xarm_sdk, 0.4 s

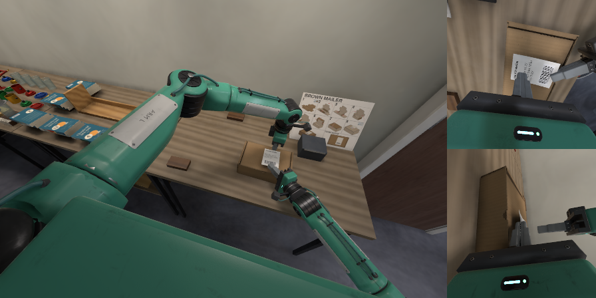R 575 -67 98, 75 64 -18, 20 4 98, 0. L 662 -66 134, 2 1 -100, -100 5 -2, 0. Base. Camera 128 21 709, 61 18 -77, 29 -96 0
right.set_servo_cartesian([574.7, -66.9, 97.7, 100.6, -5.5, 129.3])
right.set_gripper_position(1)
left.set_servo_cartesian([661.6, -66.3, 134.0, -178.7, 0.5, -92.7])
left.set_gripper_position(0)
base.move(0.0, 0.0, 0.0)

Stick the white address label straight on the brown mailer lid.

right.set_servo_cartesian([575.4, -67.1, 97.4, 100.6, -5.5, 129.3])
right.set_gripper_position(3)
left.set_servo_cartesian([676.0, -67.4, 87.6, -178.6, 0.5, -92.7])
base.move(-0.1, 0.0, 0.0)
